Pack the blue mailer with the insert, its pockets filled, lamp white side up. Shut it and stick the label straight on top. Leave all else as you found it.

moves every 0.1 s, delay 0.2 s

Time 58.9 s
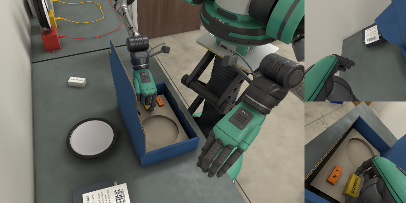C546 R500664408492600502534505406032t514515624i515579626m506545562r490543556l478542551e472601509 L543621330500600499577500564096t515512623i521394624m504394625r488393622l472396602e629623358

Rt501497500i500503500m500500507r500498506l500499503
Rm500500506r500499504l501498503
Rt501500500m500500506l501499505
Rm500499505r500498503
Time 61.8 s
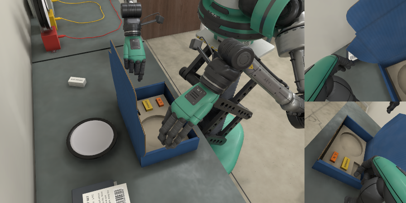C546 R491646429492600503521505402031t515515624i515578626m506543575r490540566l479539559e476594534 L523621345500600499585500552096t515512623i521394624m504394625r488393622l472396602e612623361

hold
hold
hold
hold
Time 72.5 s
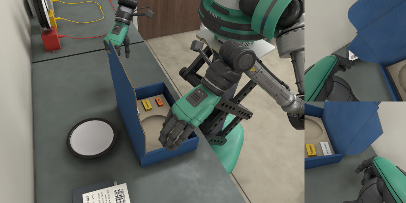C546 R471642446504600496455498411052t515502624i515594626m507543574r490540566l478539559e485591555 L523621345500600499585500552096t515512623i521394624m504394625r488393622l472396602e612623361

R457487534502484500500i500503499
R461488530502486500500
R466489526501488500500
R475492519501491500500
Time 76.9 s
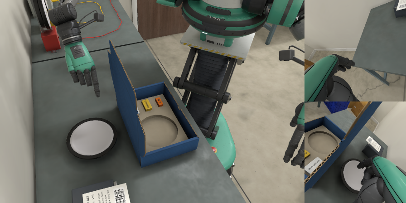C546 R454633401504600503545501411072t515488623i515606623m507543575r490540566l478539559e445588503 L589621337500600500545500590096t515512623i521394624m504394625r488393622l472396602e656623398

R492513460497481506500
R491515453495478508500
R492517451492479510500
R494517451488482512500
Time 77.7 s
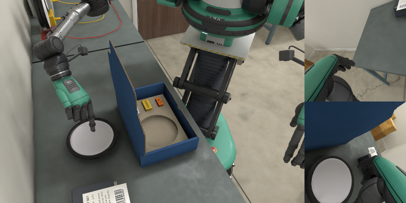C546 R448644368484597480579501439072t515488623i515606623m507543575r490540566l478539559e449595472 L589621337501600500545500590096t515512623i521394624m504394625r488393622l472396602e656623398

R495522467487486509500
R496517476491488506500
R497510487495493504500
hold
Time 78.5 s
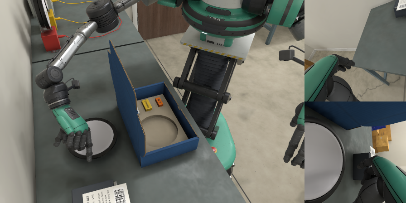C546 R445654349477585453591502459072t515488623i515606623m507543575r490540566l478539559e458603458 L589621337500600500545500590096t515512623i521394624m504394625r488393622l472396602e656623398

hold
R500499501
hold
hold
hold
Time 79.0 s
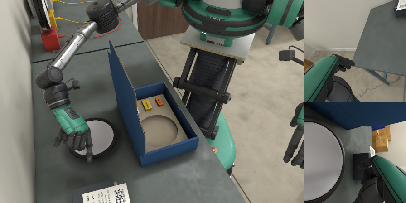C546 R445654349477585452591502460072t515488623i515606623m507543575r490540566l478539559e458603458 L589621337500600500545500590096t515512623i521394624m504394625r488393622l472396602e656623398

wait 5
R500501500
R500507499500501500500
R499515499500502500500
R499520500
R499522500500501500500
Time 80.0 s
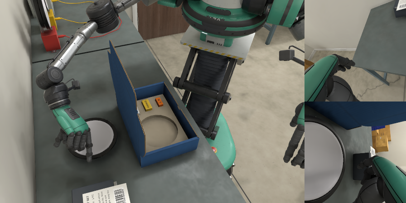C546 R445655349477585452591502459072t515488623i515606623m507543575r490540566l478539559e459604458 L589621337500600500545500590096t515512623i521394624m504394625r488393622l472396602e656623398

R499520500500501500500
R500516501
R501509504
R503503506
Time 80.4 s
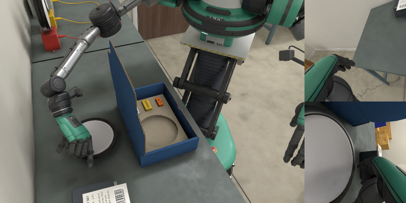C546 R445664349476585453591502458072t515488623i515606623m507543575r490540566l478539559e461607456 L589621337500600500545500590096t515512623i521394624m504394625r488393622l472396602e656623398

R505500508501497500500
R506499509501494499500
R508499511503489499500
R510500513505484499500e503494492
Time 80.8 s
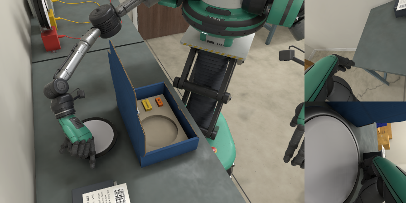C546 R446666351477585453591502459072t515488623i515606623m507543575r490540566l478539559e460609458 L589621337500600500545500590096t515512623i521394624m504394625r488393622l472396602e656623398

R510499516506481498500e506492487
R509499519507480498500e507492488
R507499524508480499500i501499500
R504500529509481500500
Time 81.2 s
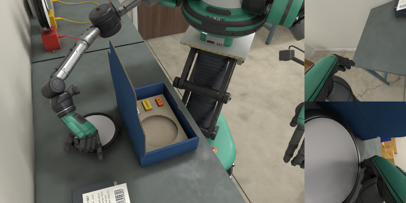C546 R450666356488588454597502478072t515488623i515606623m507543575r490540566l478539559e461607456 L589621337500600500545500590096t515512623i521394624m504394625r488393622l472396602e656623398

R501499533510482500500i501500500
R498499536511483500500
R495499537511485501500
R492499537510488501500
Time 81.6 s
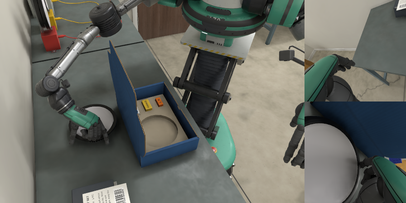C546 R452666368500593463600502505071t515488623i515605623m507543575r490540566l478539559e461605454 L589621337500600500545500590096t515512623i521394624m504394625r488393622l472396602e656623398

R488499536510494502500
R485500534509501502500
R483500533509506501500
R482499534509509501500i499499500e486495526
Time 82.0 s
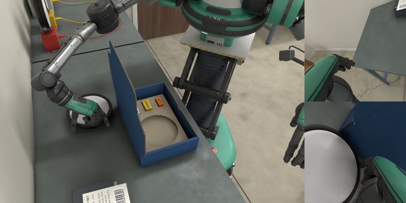C546 R450666383503597477598502522072t515488623i516606623m507543575r490540566l478539559e458604459 L589621337500600500545500590096t515512623i521394624m504394625r488393622l472396602e656623398

R484499534509510501500e486494527
R486499535509510501500
R490500536509508500500
R491499536509507500500i501500500
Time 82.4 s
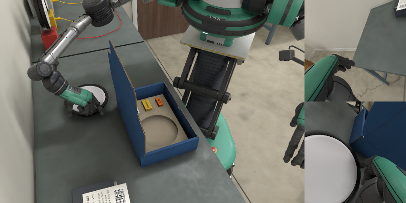C546 R443666397500599489599502511071t515488623i515605623m507543575r490540566l478539559e452602470 L589621337500600500545500590096t515512623i521394624m504394625r488393622l472396602e656623399

R493499537509506499500
R495500538509505499500
R497500537508504499500
R499500537508503500500
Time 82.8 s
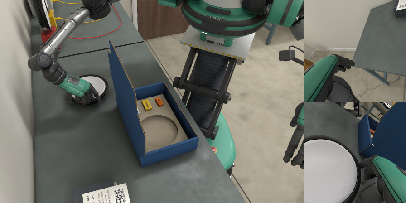C546 R439666413499600502600501500072t515488623i515605623m507543575r490540566l478539559e448601481 L589621337500600500545500590096t515512623i521394624m504394625r488393622l472396602e656623398

R500499537508502500500
R502500535508502499500
R502500530507501499500
R502500525506501499500
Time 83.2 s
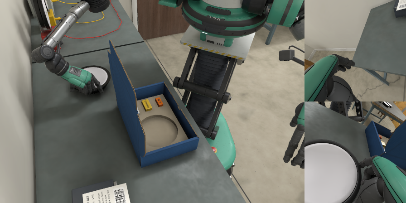C546 R439666429500599513600501496072t515488623i515605623m507543575r490540566l478539559e447599492 L589621337500600500545500590096t515512623i521394624m504394625r488393622l472396602e656623398

R502499518504500499500e499493510
R502499513503500499500
R501500508502500500500
R501500507
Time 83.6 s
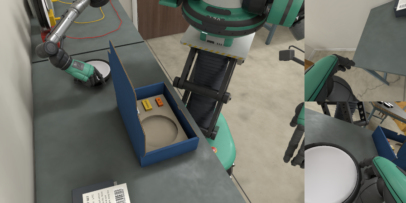C546 R440666440501598521600500494072t515488623i515605623m507543575r490540566l478539559e446597499 L589621337500600500545500590096t515512623i521394624m504394625r488393622l472396602e656623399

R500500504501500500500
R500500502
hold
hold
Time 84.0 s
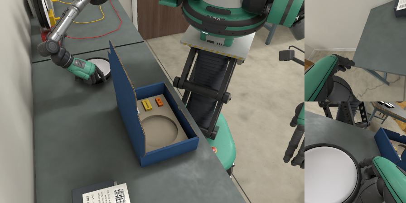C546 R440666443501597523600500494072t515487623i515605623m507543575r490540566l478539559e446596501 L589621337500600500545500590096t515512623i521394624m504394625r488393622l472396602e656623399

hold
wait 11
R500492493 L489503505
R500482487 L477507510
R501468488500501500500 L466510515500500501500
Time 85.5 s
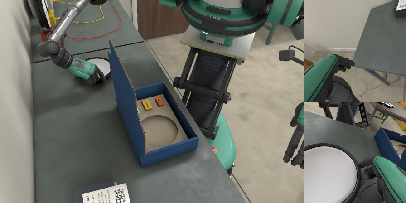C546 R440666443502597524600500494072t515487623i515605623m507543575r490540566l478539559e446596501 L589621337500600500544500590096t515512623i521394624m504394625r487393622l472396602e656623399

R504459494500503501500 L460510518
R511460496500506503500 L456508521501500501500
R519470496500509505500 L456506521
R526492494501514506500 L460505518
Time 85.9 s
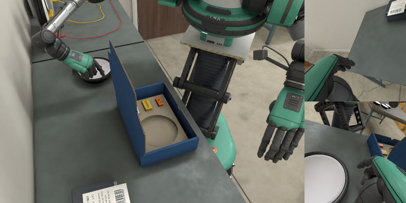C546 R441652438501597523600501492072t515487623i515605623m507543575r490540566l478539559e446594500 L575625344500600500544500590096t515512623i521394624m504394625r488393622l472396602e650626396

R530511493501516507500 L467504514500500501500
R527519493501514506500 L476503510
R519516495501510504500 L485502507
R510509498 L493501503
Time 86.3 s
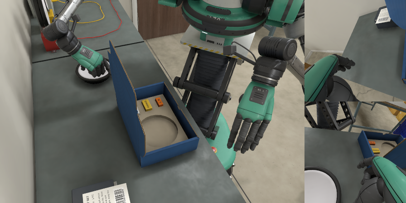C546 R452651436496597525596511473072t515487623i515605623m507543575r490540566l478539559e446591506 L559627351499600500544500590096t515512623i521394624m504394625r488393622l472396602e638628393

R504503500500502500500
hold
hold
hold
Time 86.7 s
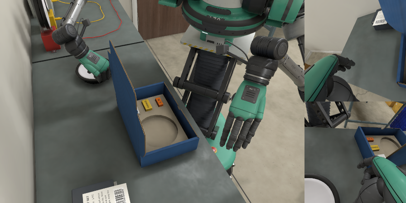C546 R455654435495596526593514467072t515487623i515605623m507543575r490540566l478539559e446591507 L557628352499600501544500590096t515512623i521394624m504394625r488393622l472396602e635629392

hold
B498500495
B495501485
B491502471
B486504458
L501498502 B482505446
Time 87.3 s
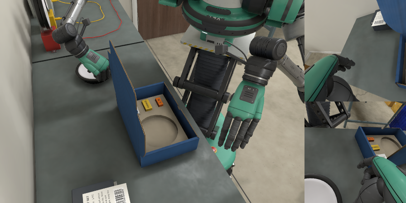C546 R455654437496596526593513465072t515487623i515605623m507543575r490540566l478539559e447591510 L555628353499600501546500589096t515512623i521394624m504394625r488393622l472396602e634629392

B479505437
B477506429
B476507423
B475508420
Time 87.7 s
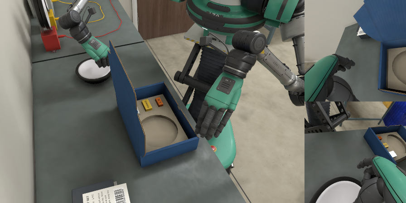C546 R454654460500596527587513452072t515487623i515605623m507543575r490540566l478539559e457591533 L541628362499600501558500581096t515512623i521394624m504394625r488393622l472396602e625629389

B474507420
B474507421
B476506425
B478506432
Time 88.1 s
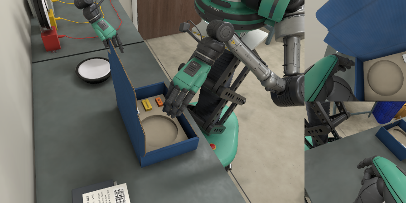C546 R460654495506596526574513434072t515487623i515605623m507543575r490540566l478539559e479591565 L523628380499600501575500566096t515512623i521394624m504394625r488393622l472396602e611629388

B481505441
B485504451
B489503463
B492502477
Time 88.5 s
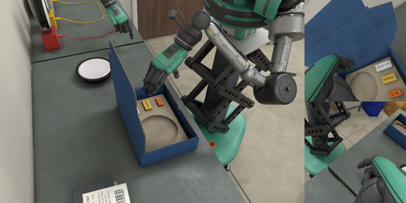C546 R472654524511596524559513421072t515487623i515605623m507543575r490540566l478539559e504591589 L510627399499600501586500550096t515512623i521394624m504394625r488393622l472396602e598629389

B496501490
hold
hold
hold
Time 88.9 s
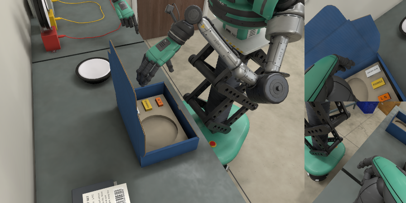C546 R478654535513596523553513416072t515487623i515605623m507543575r490540566l478539559e515591597 L507627407499600501590500544096t515512623i521394624m504394625r488393622l472396602e593629390

hold
hold
hold
hold
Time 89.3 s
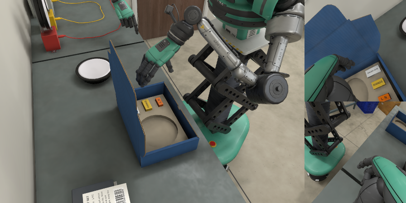C546 R477654534513596523553513416072t515487623i515605623m507543575r490540566l478539559e515591597 L506628406499600501590500544096t515512623i521394624m504394625r488393622l472396602e593629390

hold
hold
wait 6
R490501491501507497500 L499501504501500501500
R479503482502515494500 L496502509503501501500
